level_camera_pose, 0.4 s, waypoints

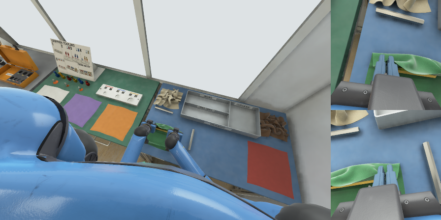R 79 839 326, 20 78 60, 95 0 -32, 8. L -91 838 383, 20 77 60, 95 0 -32, 8. Base. Camera 896, 0 86 51, 100 0 0
R520710332520578560595500468008 L477709346520577560595500468008 B500500500

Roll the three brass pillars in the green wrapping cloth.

R519713328521575563595501468006 L476713342521574563595500468006
